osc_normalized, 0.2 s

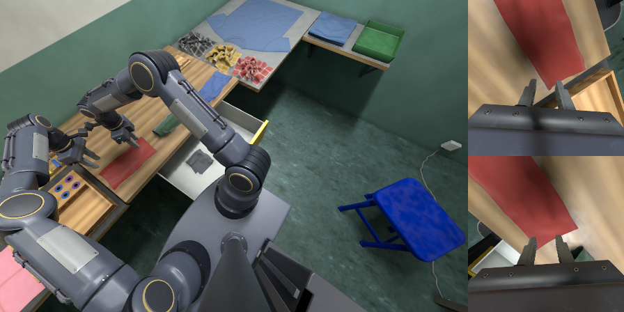R 577 -82 895, -10 1 -99, 81 -58 -9, 34. L 639 83 897, -19 1 -98, -80 58 16, 34. Base. Head -55 66. Camera 9 -49 1534, 23 -33 -91, -82 -57 0

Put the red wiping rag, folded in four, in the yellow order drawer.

[-0.083, 0.061, 0.015, -0.024, -0.032, -0.208, 0.38, 0.002, -0.049, 0.011, -0.036, -0.008, -0.211, 0.37, 0.000, 0.000, 0.000, 0.000, 0.000]
